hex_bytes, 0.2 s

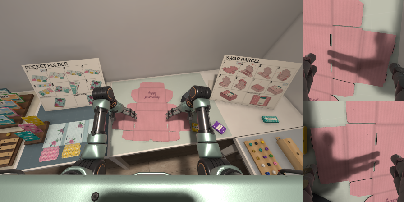R 168 693 351, -22 98 -1, -98 -22 -1, 126, tips 0 -75 146, 12 74 147, -12 74 147. L -171 693 348, 20 98 0, -98 20 -1, 126, tips 0 74 146, 12 -74 147, -12 -74 147. Base. Head 0 56. Camera 1545, 0 83 56, 100 0 0

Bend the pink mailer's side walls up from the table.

7FD77279981F8027FE0008008008008008008008008008007F28A7796800800800000800800800800800800800800800800800800800800
